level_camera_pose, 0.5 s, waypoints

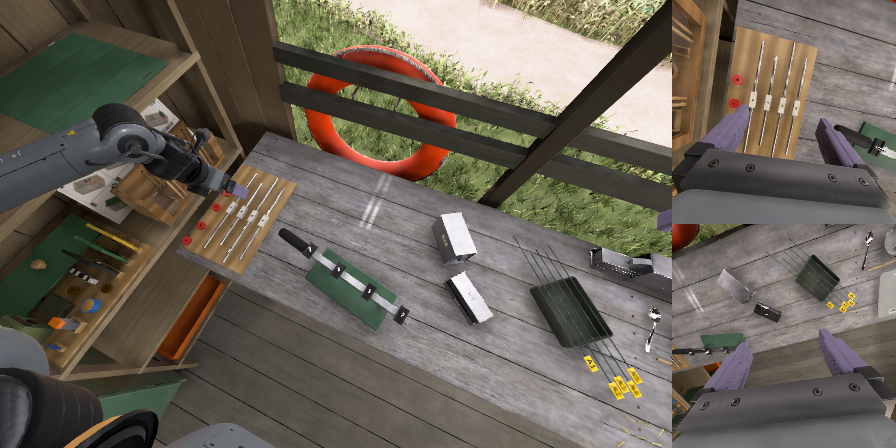R 496 312 133, 0 100 2, 87 1 -49, 94. L -297 596 402, 16 94 30, 93 -3 -38, 94. Base. Camera 801, 0 90 44, 100 0 0
R624578283500600502587501451094 L426649350516594530593497462094 B500500500

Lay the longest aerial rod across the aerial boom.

L428650352514594531592500460094
